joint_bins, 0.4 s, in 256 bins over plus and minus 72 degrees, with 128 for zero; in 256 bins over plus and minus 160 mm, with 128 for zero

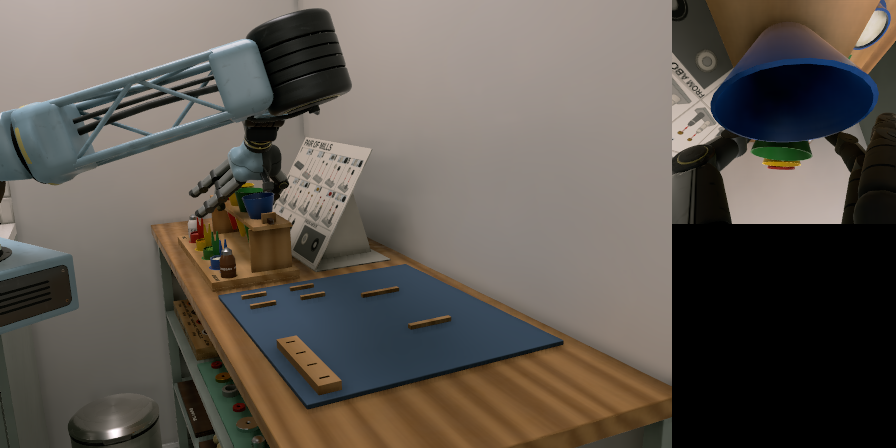R joints 54 74 85 110 -73 42 -95, 766 133 152, 32 53 -79, -85 52 0, 94, tips 0 -51 176, 30 119 162, 0 66 179, -30 122 159. Torso joints 524. Base. Camera -261 -901 411, 78 59 -22, 60 -80 -4

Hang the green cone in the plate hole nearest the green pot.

117 114 134 114 144 158 126 128 128 128 128 128 131 125 128 116 127 128 128 127 129 128 128 128
